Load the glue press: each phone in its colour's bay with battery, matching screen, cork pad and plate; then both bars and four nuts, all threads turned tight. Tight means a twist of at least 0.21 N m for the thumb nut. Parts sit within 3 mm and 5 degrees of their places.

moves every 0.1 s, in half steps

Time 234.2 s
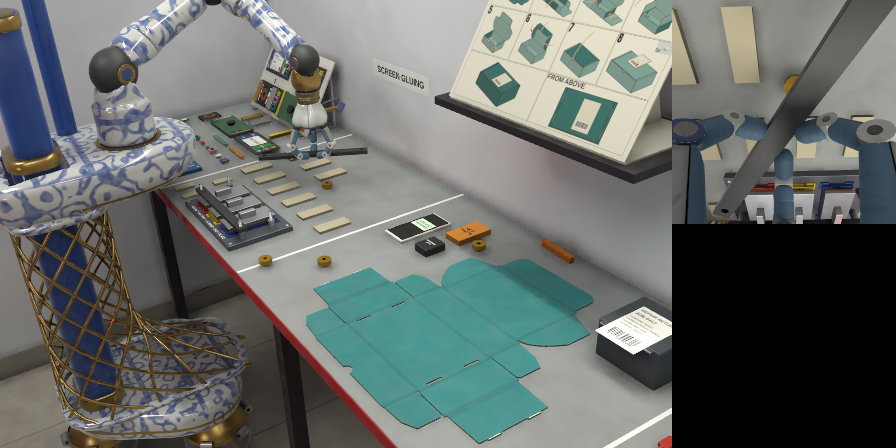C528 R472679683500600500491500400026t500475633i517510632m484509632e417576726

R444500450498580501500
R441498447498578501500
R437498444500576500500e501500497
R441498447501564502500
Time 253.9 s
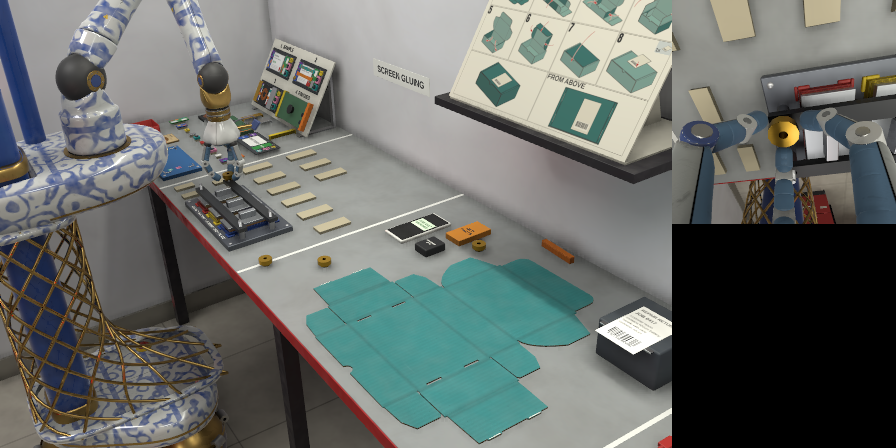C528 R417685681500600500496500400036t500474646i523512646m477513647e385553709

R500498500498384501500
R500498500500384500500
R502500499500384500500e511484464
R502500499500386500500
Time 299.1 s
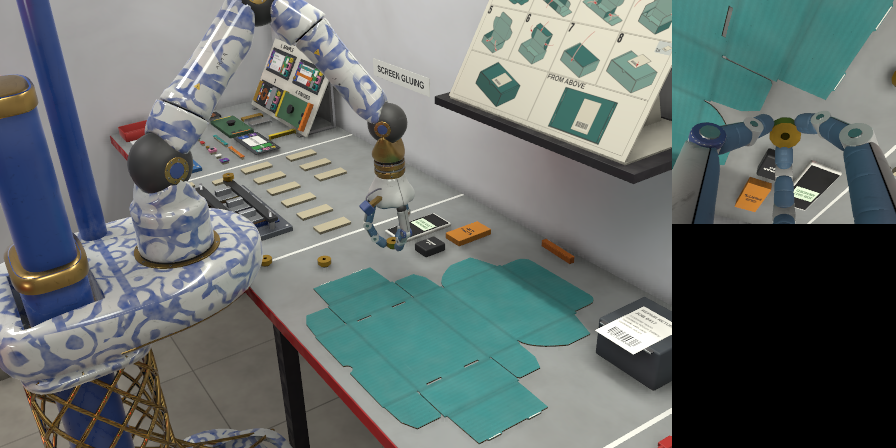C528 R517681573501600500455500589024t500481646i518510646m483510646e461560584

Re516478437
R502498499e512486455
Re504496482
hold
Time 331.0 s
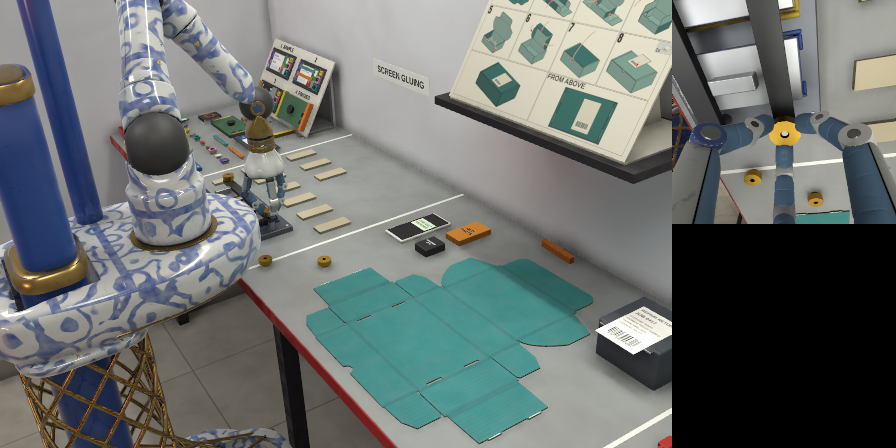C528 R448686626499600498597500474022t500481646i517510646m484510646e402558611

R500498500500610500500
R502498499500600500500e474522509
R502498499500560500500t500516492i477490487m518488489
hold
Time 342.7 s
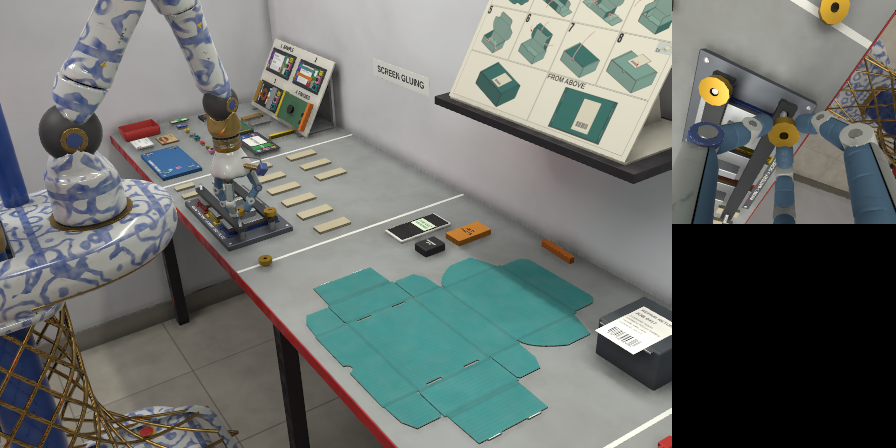C528 R432680617500600500411500455024t500480645i518511646m483511646e411542593

R500516500i493496497
R502516499t500505498
R501516502
R500512500i493497497
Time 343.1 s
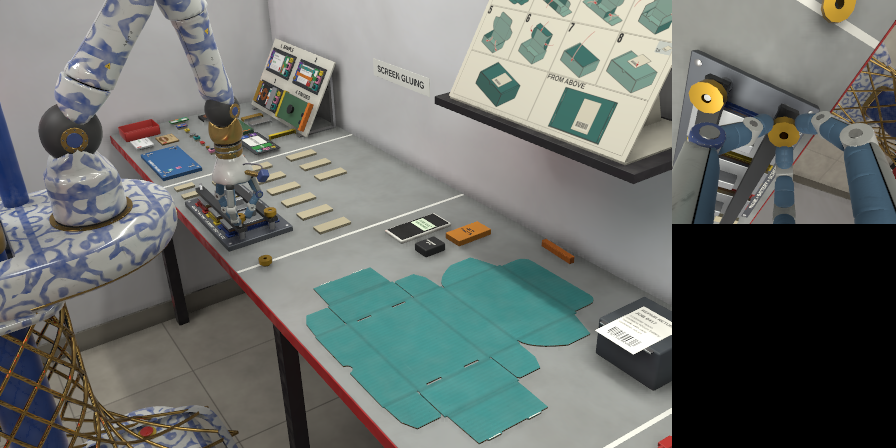C528 R432684617500600500410500456024t500480646i518510646m483510646e415545595

R499506498
hold
hold
R500500500500546500500
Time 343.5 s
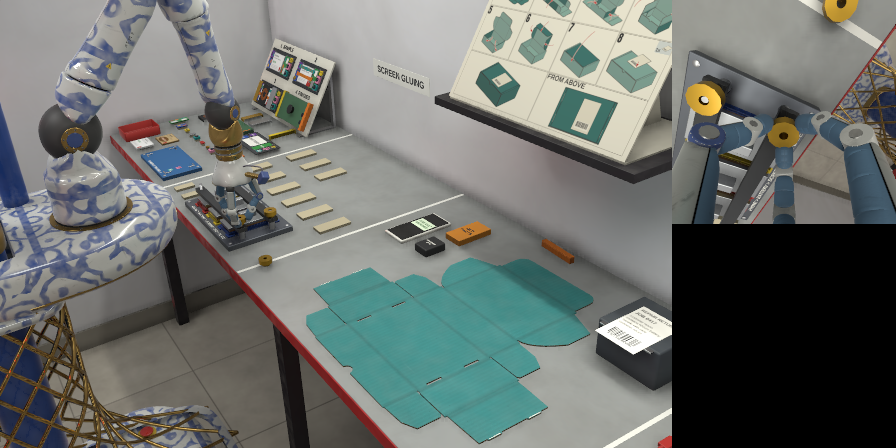C528 R432685617500600500408500460024t500480646i517510646m483510646e415545596

R500500500500592500500t500506497i492496496m508495496
R500500500500608500500t500507497i491496496m509494495
R500500500500610500500
R500500500500610500500m509494496
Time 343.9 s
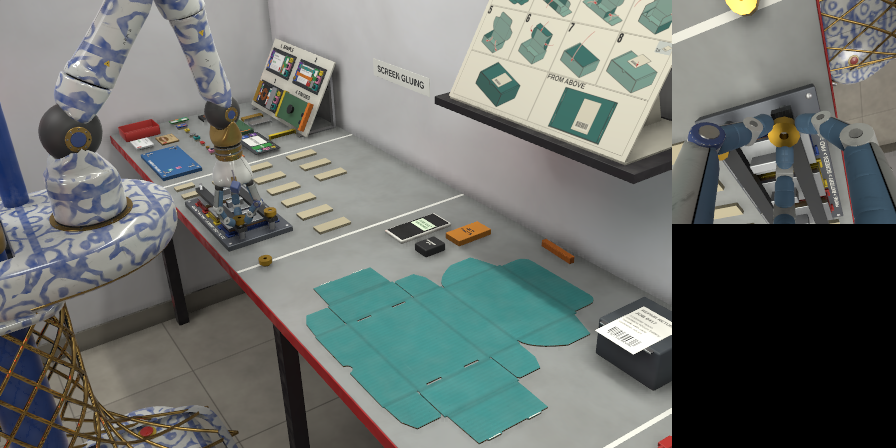C528 R432685617500600500404500530024t500480646i518510646m483510646e412545600

R500500500500610500500
R500500500500610500500e482502526
R500500500500610500500
R500500500500608500500
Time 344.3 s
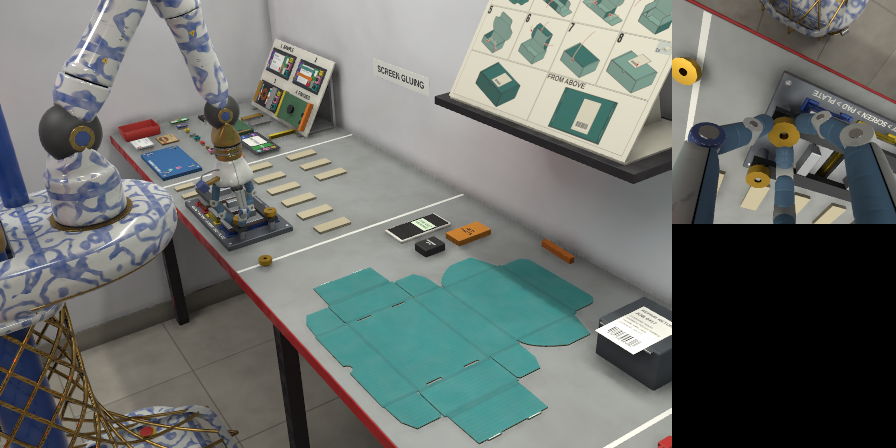C528 R432685617500600500468500595024t500480646i518510646m483511646e409545605

R500500500500608500500
R500500500500608500500
R500500500500610500500e480506528
R500500500500608500500
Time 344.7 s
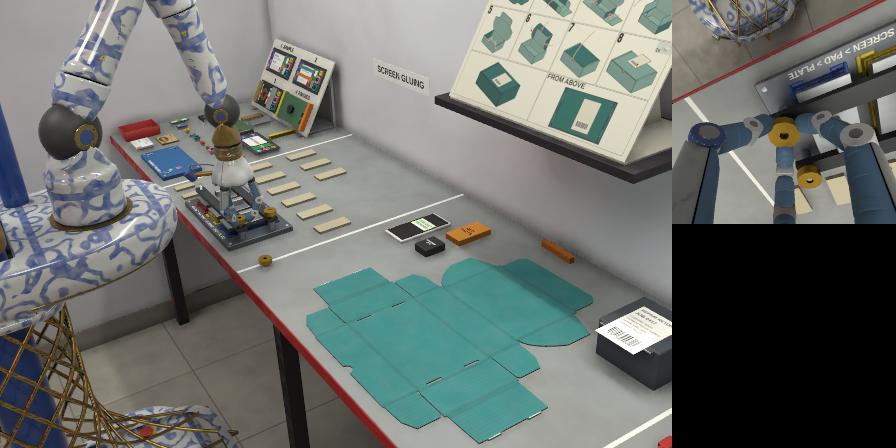C528 R432685617500600499549500587024t500480646i518510646m483511646e405546610

R500500500500608500500
R501500497500608500500e479508531
R499500498500608500500
R500500500500608500500
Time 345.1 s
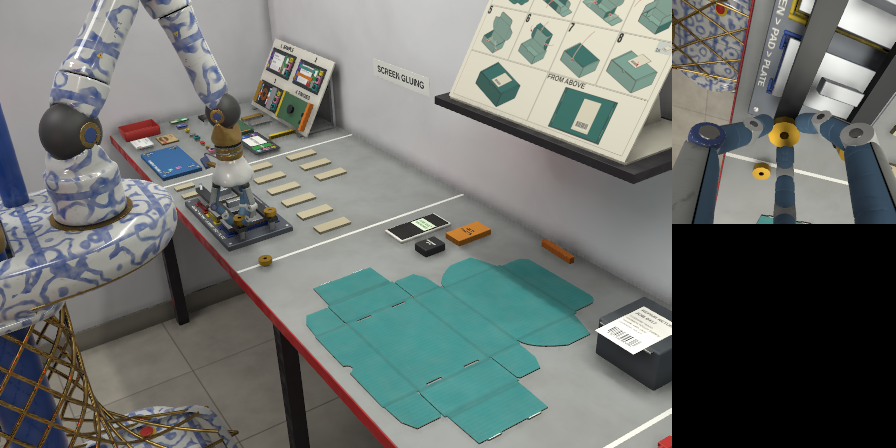C528 R432685617500600499597501523024t500480646i518510646m484511646e400547617

R500500500500610500500i489497496m508493495
R500500500500610500500e475514532
R499500498500608500500
R499500498499608498500
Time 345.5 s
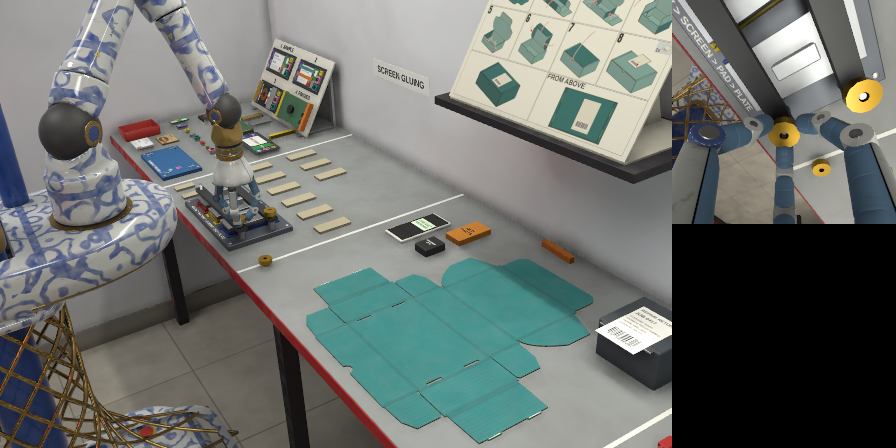C528 R432685617499600500582501443024t500480646i518511646m483510645e395550624

R499500498499610498500
R499500498500610500500e477518530
R499500498500610500500
R500500500500608500500
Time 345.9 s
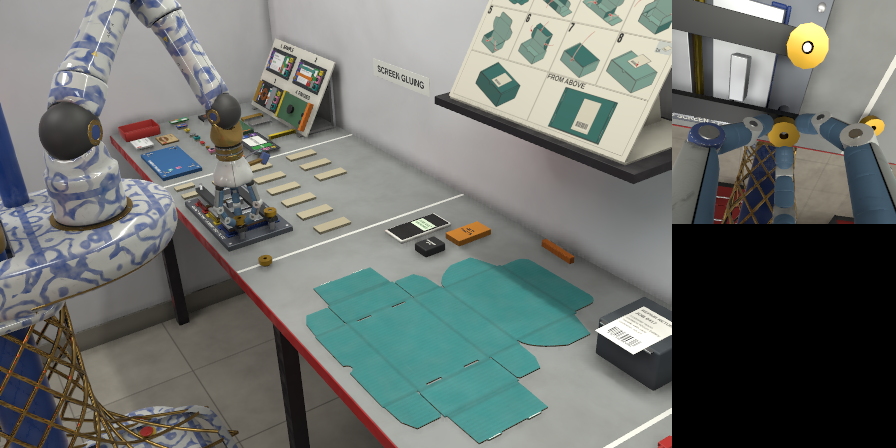C528 R432685617499600500513500401024t500480646i518511646m483510645e390554630

R499500498500608500500t500505498i492498497m506495497
R498500501500610500500t500502499i497499499m502498499e477520525
R498500501500602500500t500499500i501500500m500501500
R500500500500562500500t500499500i501501500m499501500
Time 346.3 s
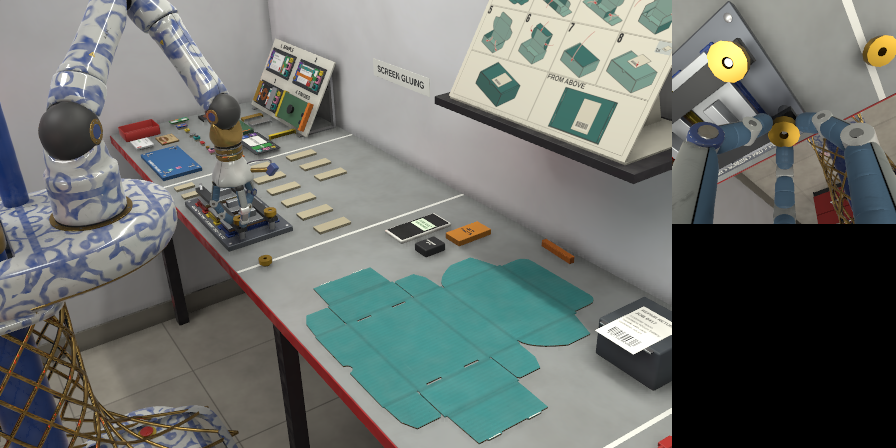C528 R432685617500600501441500420026t500479646i519511646m483511646e386558634

R500500500500522500500t500498500i501501500m498501500
R500500500t500498500i501502500m497500500
Rt500497500i502502500m497501500
R500500500500492500500t500498500
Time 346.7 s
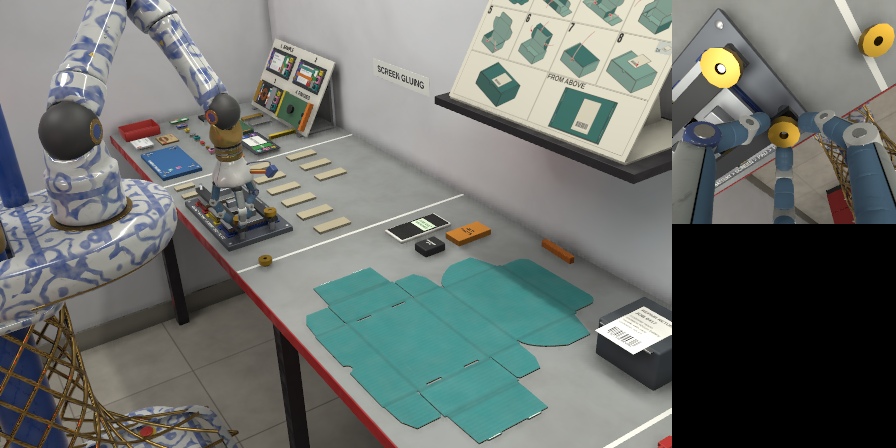C528 R432685617500600501438500422031t500476646i520513646m480512646e386558635

R500498500500450500500t500498500i502501500m498501500
R500498500500406500500e511486483
R499498498500388500500t500498501m498501501
R500498500499386498500i501500500
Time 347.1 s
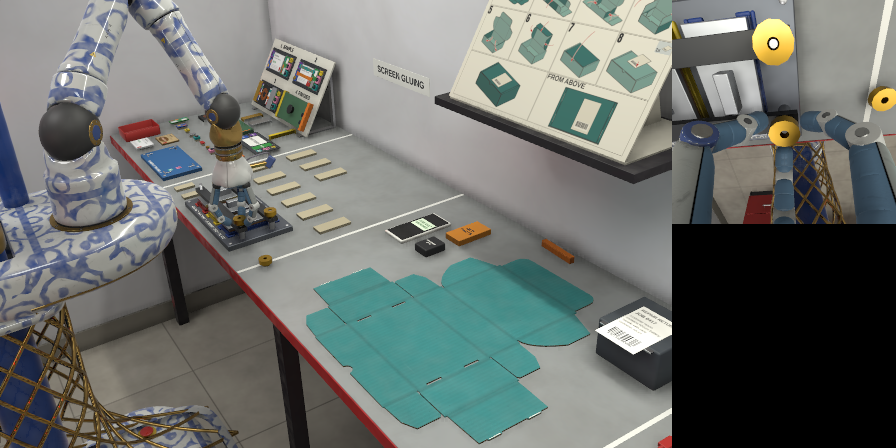C528 R432685617500600500501500400035t500474646i522513646m478513646e388556631

R502500499499382498500
R502500499500384500500e522484477
R500500500500386500500
R498500501500384500500
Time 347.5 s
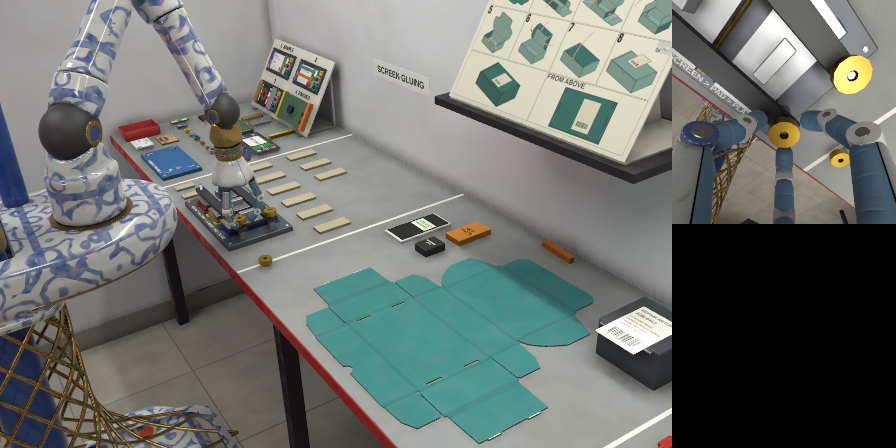C528 R432685617500600500578500438036t500473647i523513646m477513647e393551626

R499498498500384500500
R501498497500384500500
R500500500500384500500
R500500500500384500500e522490473
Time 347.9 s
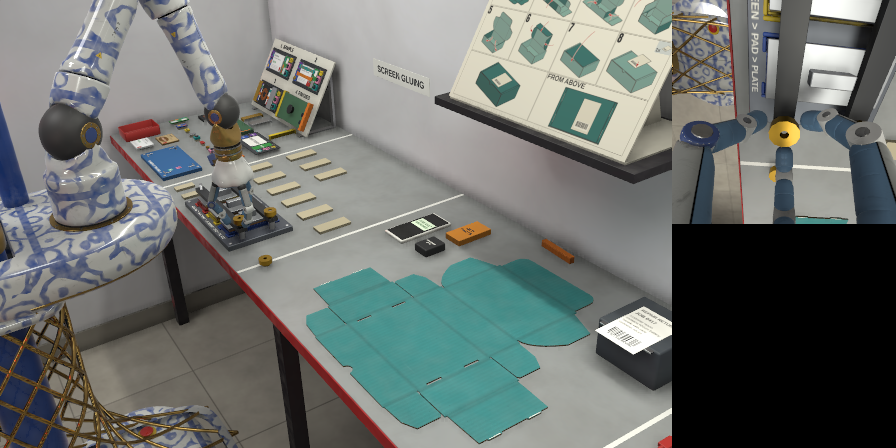C528 R432685617500600500599500510036t500473647i523513646m477513647e399548618

R500500500500384500500
R500500500499384498500
R500500500499384498500
R500500500498384501500
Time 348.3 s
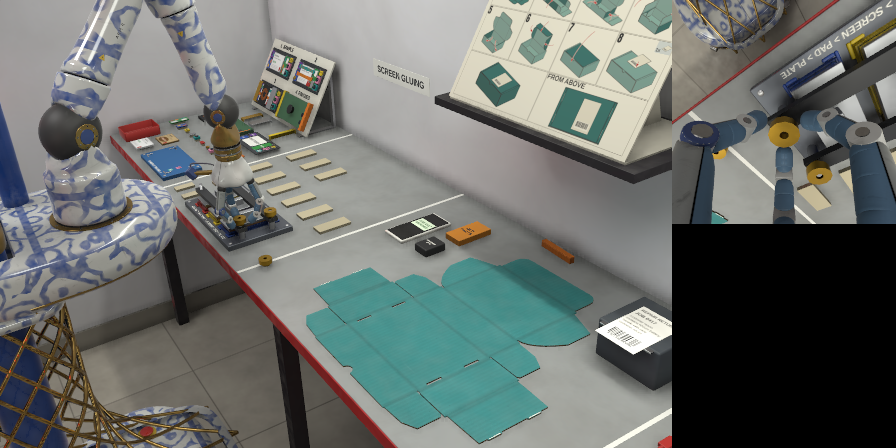C528 R432685617501600501555499584036t500473647i523513646m477513647e404546611

R500498500498386501500
R500498500500384500500
R500500500500386500500
R500500500500386500500
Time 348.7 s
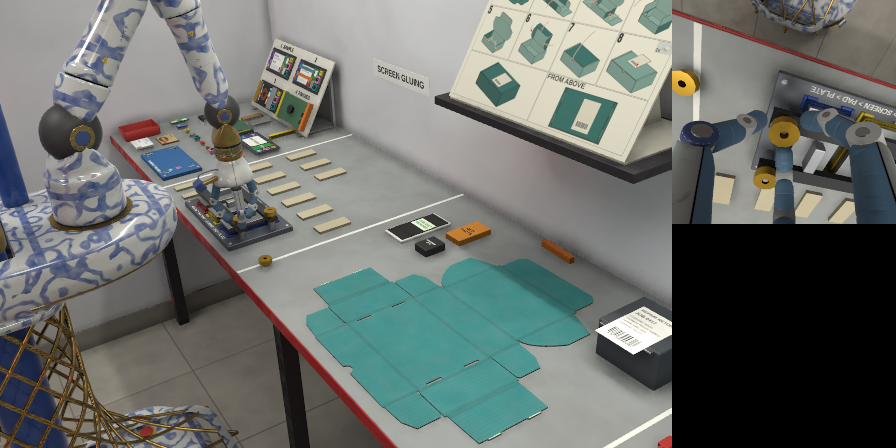C528 R432685617500600501459499591036t500473647i523513646m477513647e408545605

R500500500500386500500
R499500498500386500500e513500483
R500500500500386500500
R500500500499384498500t500503500i498499500m502498500
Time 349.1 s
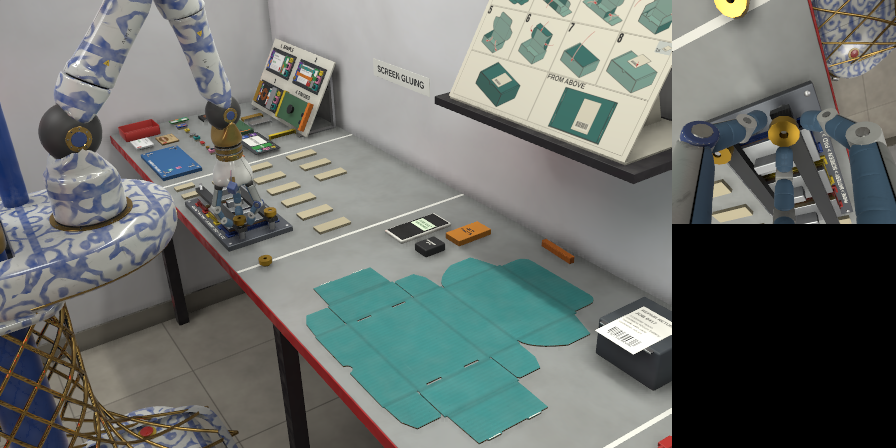C528 R432685617500600501404499526036t500474647i523513646m477513647e412545601

R499500498499386498500t500506500i496498500m504497500
R500500500500394500500
R500500500500434500500t500506500i496498500m505498500
R500500500500478500500t500501500i496497500m504498500
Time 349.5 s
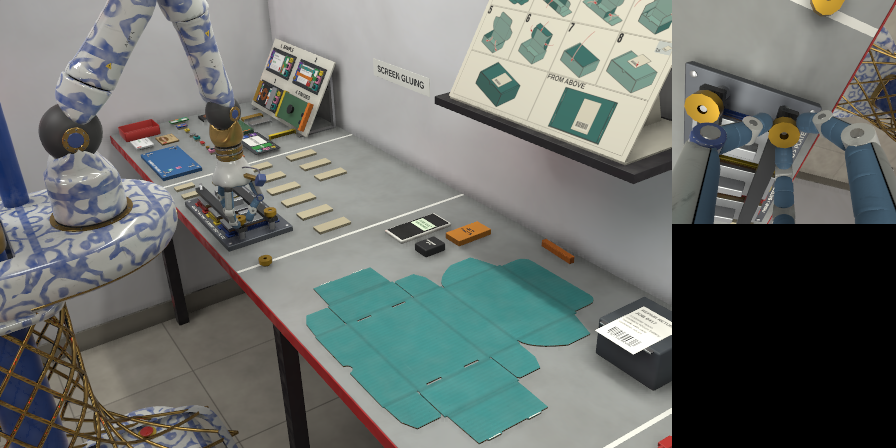C528 R432685617500600500406500465027t500479647i519511647m481511647e415545596

R500498500t500503499i498498499m503499499
Rt500506497i494496497m506497497
R500500500500510500500t500510496i490495495m510494495
R500500500500550500500m510494494
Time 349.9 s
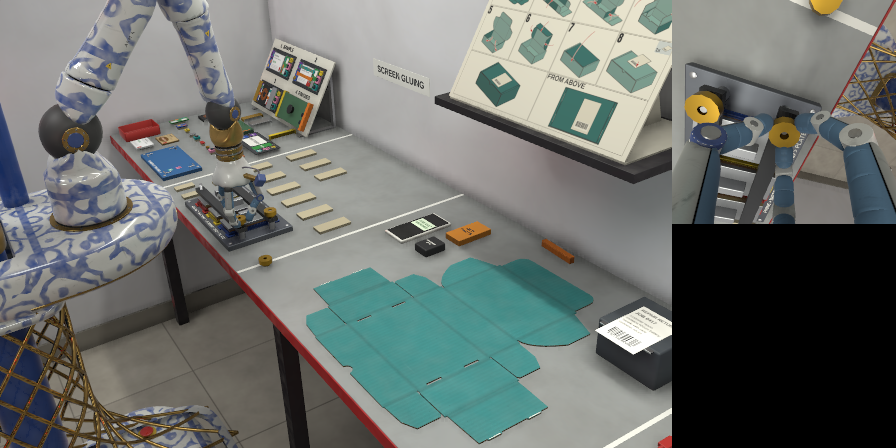C528 R432685617500600500404500472024t500480647i518510646m483510646e415545596

R500498500500592500500t500509496
R498498501500612500500
R498498501500616500500m509493495e480498526
R500498500500616500500
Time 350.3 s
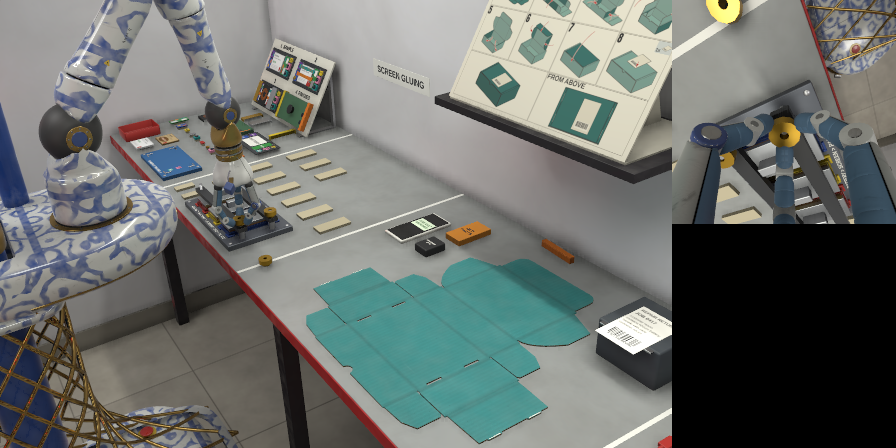C528 R432685617500600500415500553024t500480646i518509646m483510646e412545601

R500498500500616500500
R500498500500616500500
R500498500500614500500e480502526
R500498500500616500500
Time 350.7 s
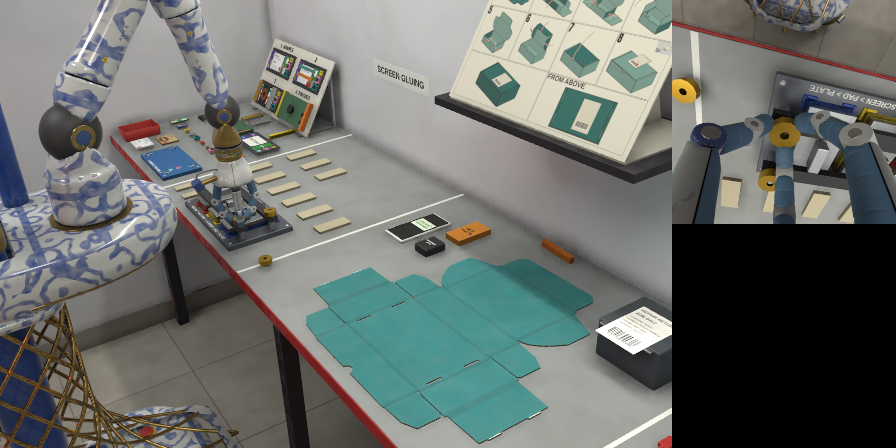C528 R432685617500600500488500599023t500481646i518509646m483510646e408545606

R500498500502616499500
R500498500502614499500i489497496m508492496
R500498500500614500500e474506533
R500498500500614500500
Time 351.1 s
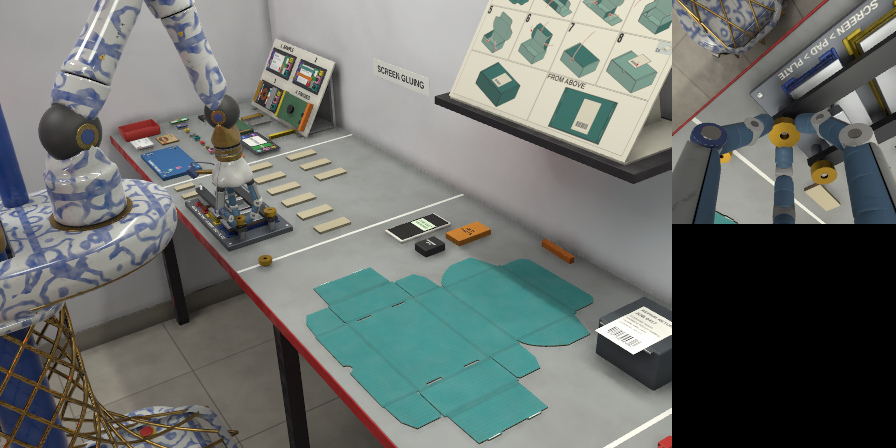C528 R432685617500600500569500572024t500480646i517510646m483510646e404546612

R502498499500616500500
R502498499500616500500
R500498500500616500500e470514536
R499498498500616500500
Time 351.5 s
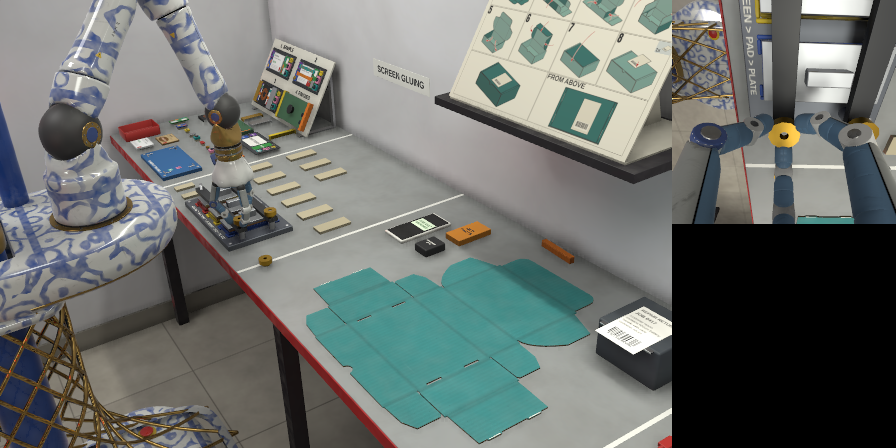C528 R432685617500600500600500493024t500480646i517510646m482510646e398549620

R501498497500614500500
R501500497500616500500
R499500498500616500500e474520533
R499498498500616500500
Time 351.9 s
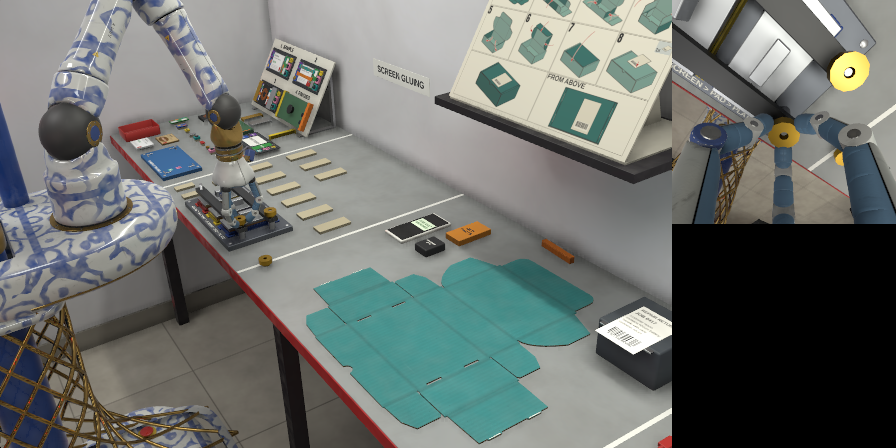C528 R432685617500600500558500418024t500480646i517510646m482509646e393552627

R499498498500616500500
R499498498500616500500
R499498498500616500500t500506497i493498496m507495496e476522528
R499498498500616500500t500502499i498499499m502498499
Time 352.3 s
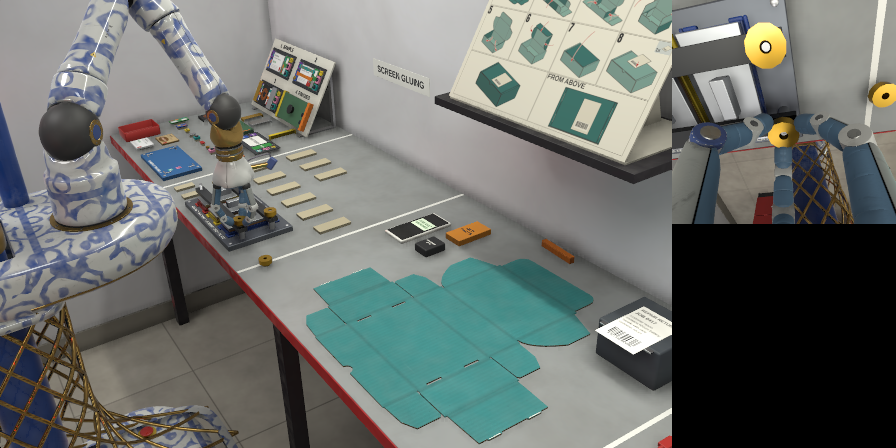C528 R432685617500600501473500404024t500480646i517510646m482510646e388557633

R497498499500606500500t500499500i501500500m499500500
R497498499500566500500t500499500i501501500m499500500
Rt500498500i501502500m498501500
R500500500500504500500t500498500i501502500m498501500
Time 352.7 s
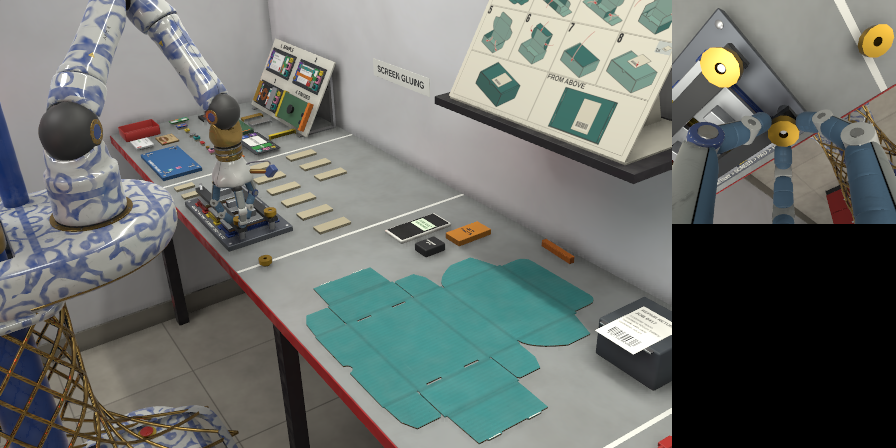C528 R432685617500600501437500422028t500477647i520511646m481510646e385559635

Rt500496500i503503500m496502500
Rm497502500
Rm498502500
R500500500500490500500
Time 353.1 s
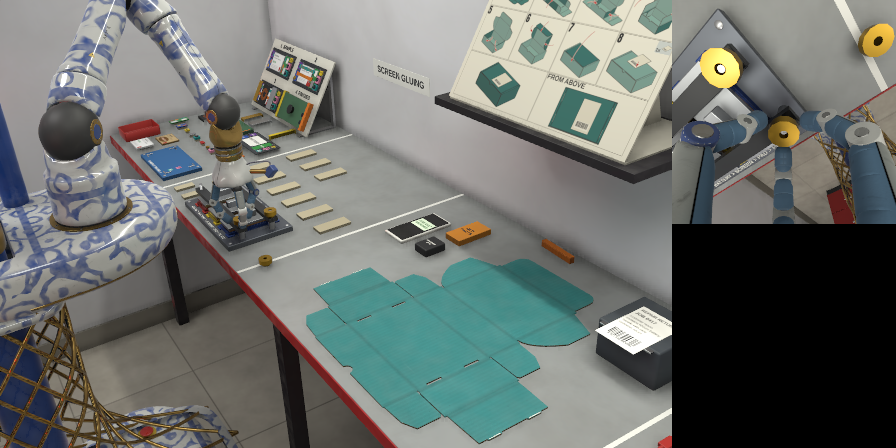C528 R432685617500600501438500422035t500474647i522513646m478512647e386559635

R500500500500450500500i501500500
R500498500498408501500e510488488
R500498500500388500500
R500500500500384500500e518482479
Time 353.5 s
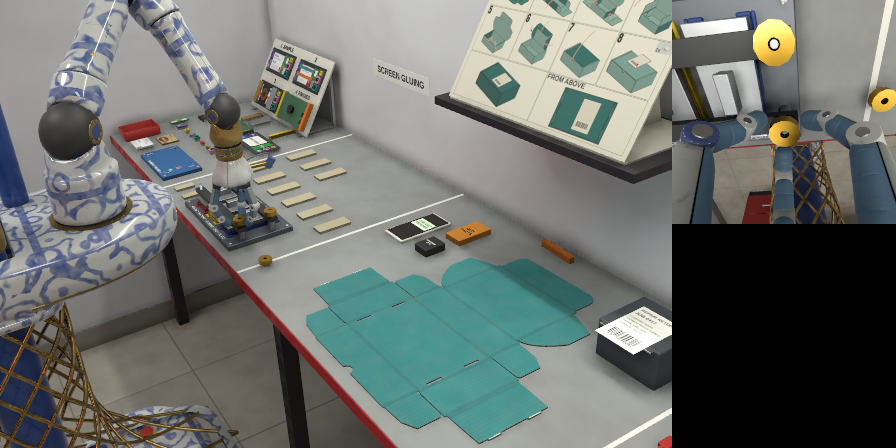C528 R432685617500600500501500400036t500474647i523513646m477513647e388556632

R501500497500384500500
R500500500500384500500
R500498500500384500500e520482474
R500498500500384500500
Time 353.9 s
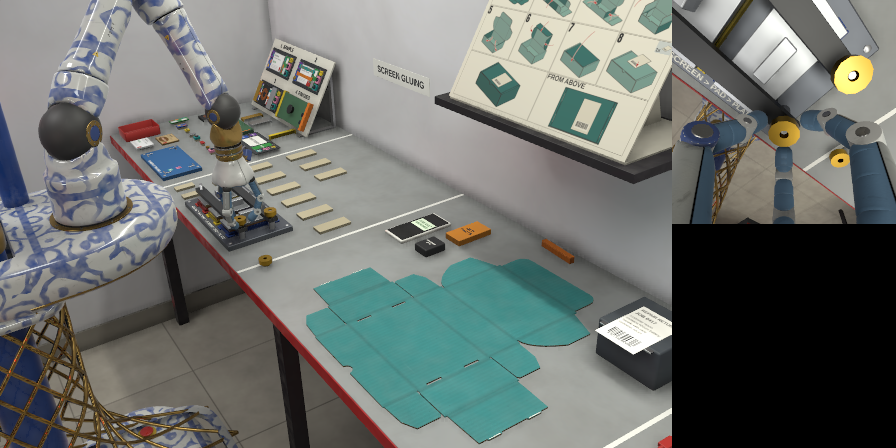C528 R432685617500600500578500438036t500474647i523513646m477513647e393552626

R500500500500384500500
R502500499500384500500
R501500497500386500500e523486470
R500500500500384500500
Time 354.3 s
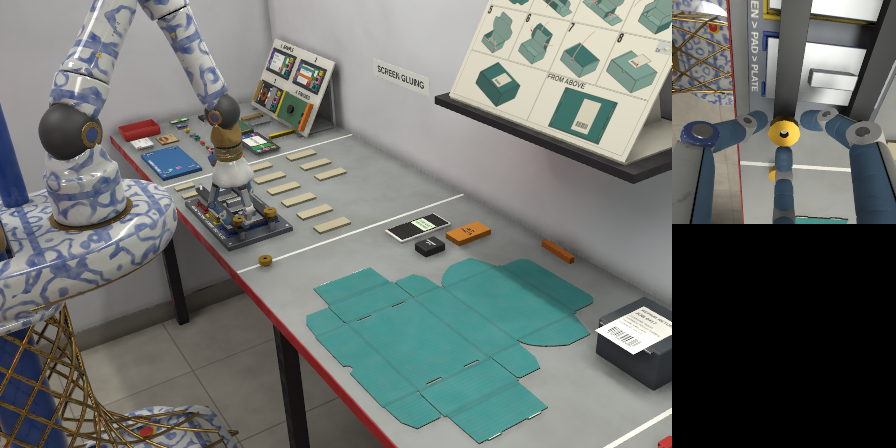C528 R432685617500600500598500521036t500474647i523513646m477513647e398548619

R500500500500384500500
R500498500500384500500
R500498500500384500500
R500500500500384500500
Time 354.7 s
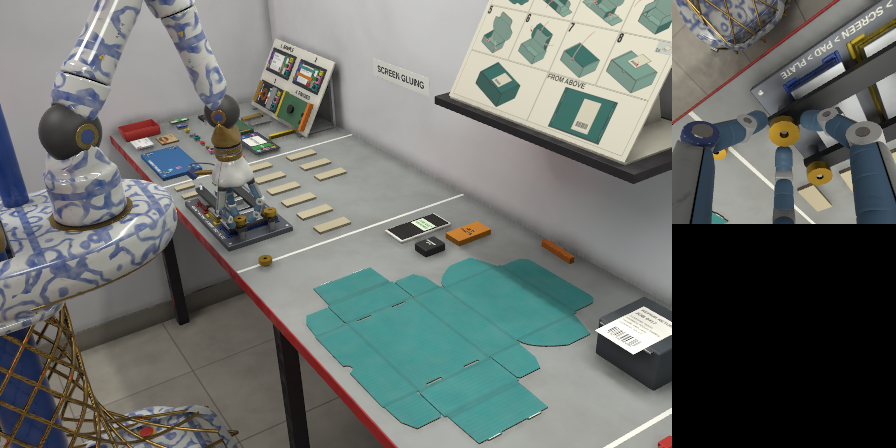C528 R432685617500600501545499589036t500474647i523513646m477513647e404546612

R500500500500386500500
R500500500500386500500e515496477
R500500500500386500500
R500500500499384498500
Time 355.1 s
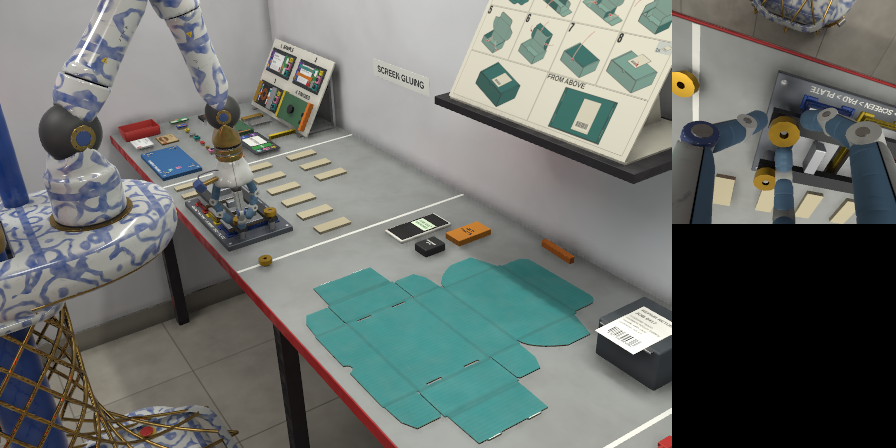C528 R432685617500600501460499592036t500474647i523513646m477513647e408545606

R499500498499384498500
R499500498500386500500
R500500500500386500500
R500498500500384500500t500503500i498499500m502499500
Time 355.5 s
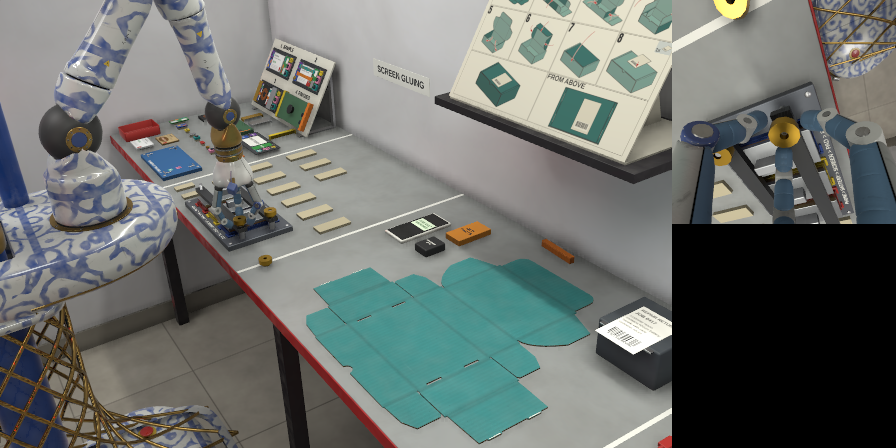C528 R432685617500600501404499527036t500474647i523513646m477513647e412545601

R500498500500384500500t500505500i496498500m504498500e513500483
R500500500500394500500t500505500i496498500m504498500
R500500500499436498500t500505500i496498500m504498500
R500500500500478500500t500501500i496498500m504498500
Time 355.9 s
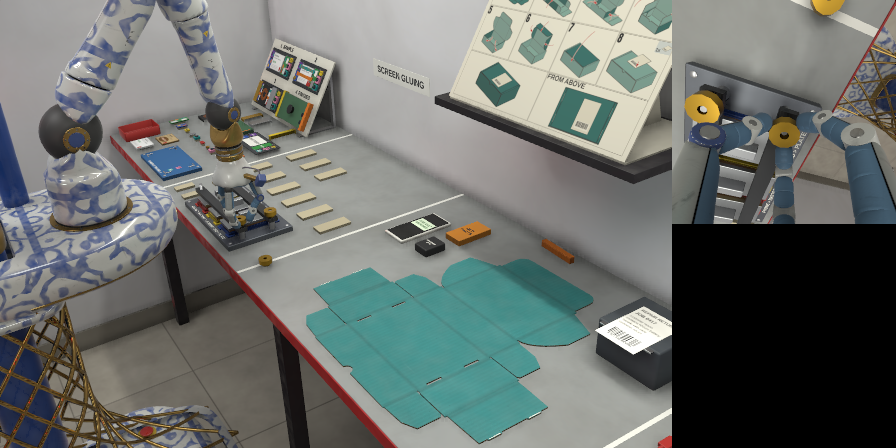C528 R432685617500600501406500465027t500479647i519511647m481511647e414545598

Rt500502499i498499499m502499499
Rt500506497i494497497m506497497
R499500498500510500500t500507497i493496496m507496496
R499500498500550500500t500508497i493496497m508495496
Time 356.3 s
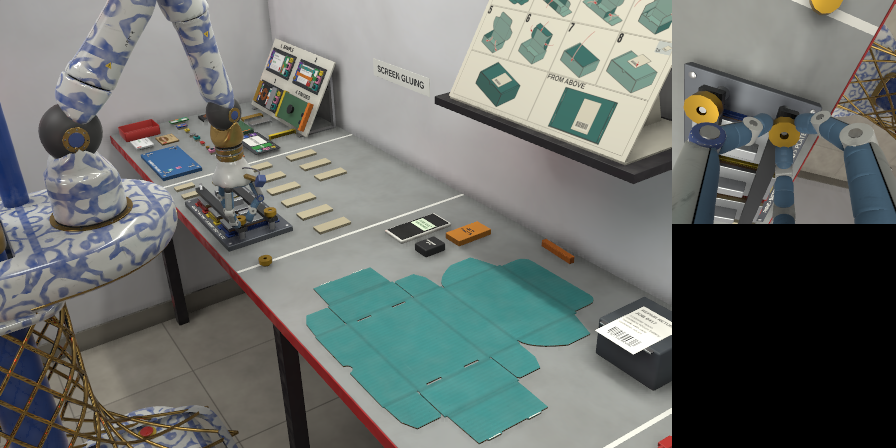C528 R432685617499600501404499472024t500479646i518510646m482510646e414545597

R499498498500594500500
R500498500500612500500t500508497i492496497m509495496
R500500500500614500500t500509496i491496496m510494495
R500498500500614500500i490495495m510493495
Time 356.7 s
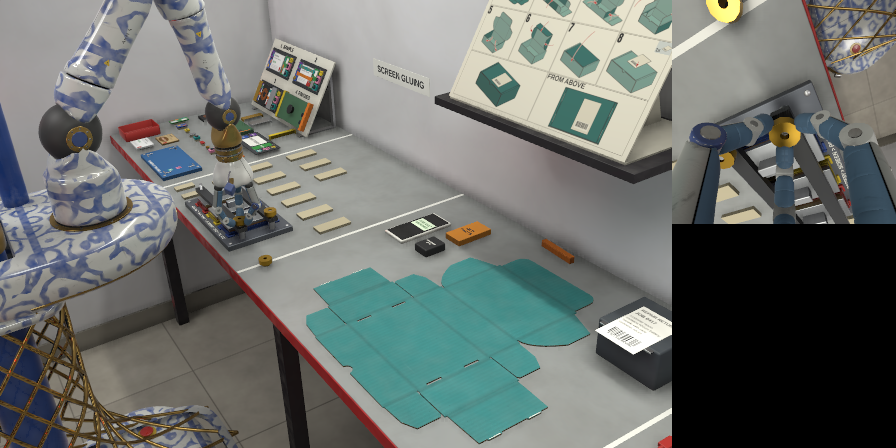C528 R432685617500600501415500553024t500480646i518510646m483511646e412545601

R500498500500616500500
R500500500500616500500
R500498500500616500500e477502530
R500498500500616500500
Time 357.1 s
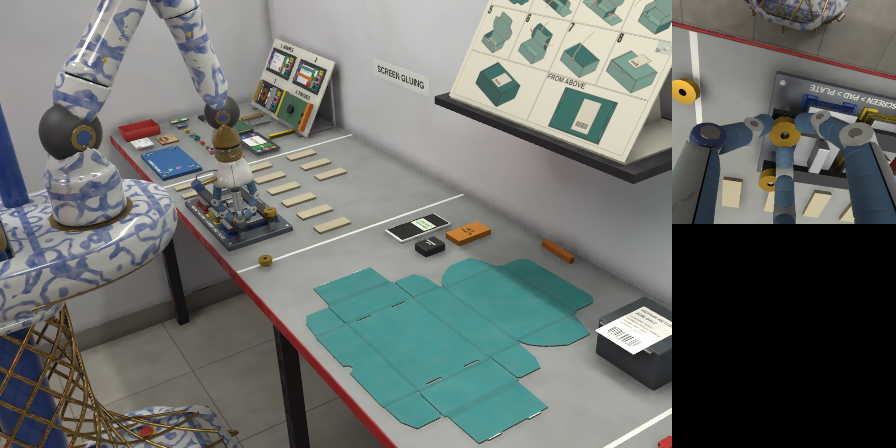C528 R432685617501600500488500599024t500480646i518509646m483511646e408545607

R500498500500614500500
R500498500500614500500
R500498500500614500500
R500498500502616499500e474508533
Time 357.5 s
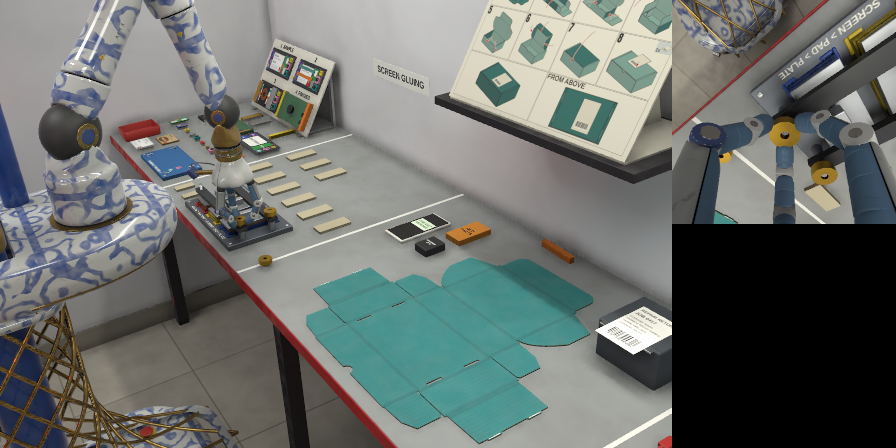C528 R432685617500600500569500572024t500480646i518509646m483510646e403546613

R500498500502616499500i489496496m508492496
R500498500500614500500
R502500499500616500500
R502498499500616500500
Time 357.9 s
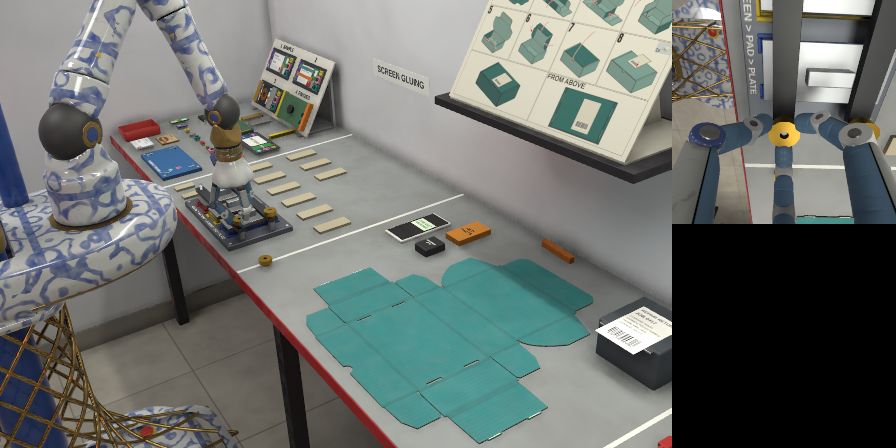C528 R432685617500600500600500493024t500480646i518509646m483509646e397549621

R500498500500616500500
R499500498500614500500e472520534
R499500498500614500500
R499498498500616500500
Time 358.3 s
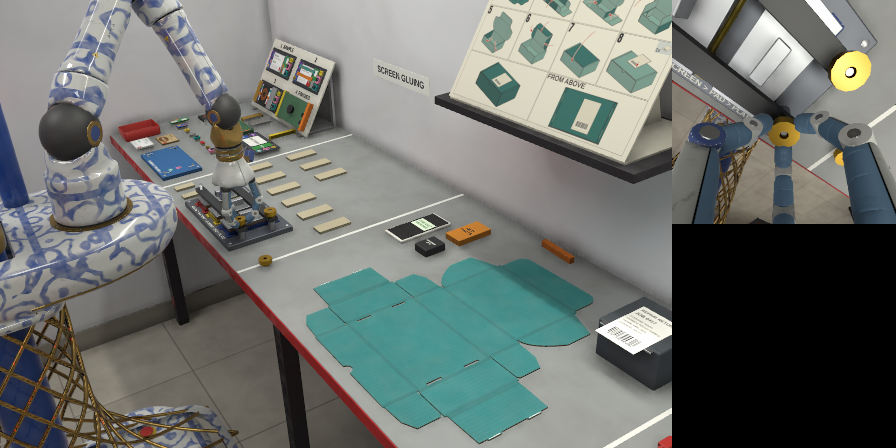C528 R432685617500600500558500418024t500480646i517509646m483509646e392553628

R499498498500616500500
R499500498500616500500e480520526
R499500498500616500500t500507498i492497497m507495497
R499500498500616500500t500502499i497499499m503498499
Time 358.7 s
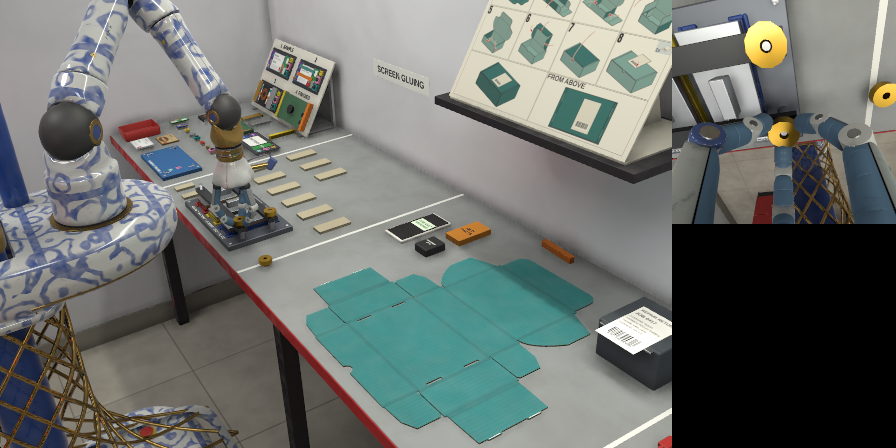C528 R432685617499600500474500404024t500479647i517509646m482509646e388557633

R499498498500608500500t500499500i501500500m500501500e482518521
R499498498500566500500i501501500m499501500
R500500500500524500500t500499500i502502500m498501500
Rt500498500i502502500m498501500
